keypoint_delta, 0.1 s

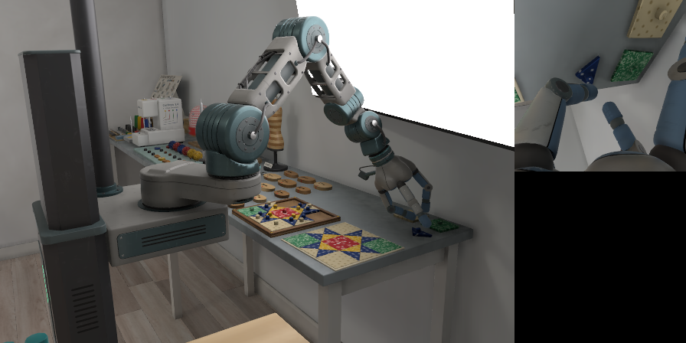R 401 398 1125, 55 84 -5, 83 -55 -9, 17, tips 0 -18 158, 124 0 138, 0 18 158, -124 0 138. Base. Camera 465, -1 24 97, 100 3 0

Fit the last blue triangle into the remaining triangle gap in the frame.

R501502504510494491501497490t500501500i499500500m500500500r501500500 B500500500
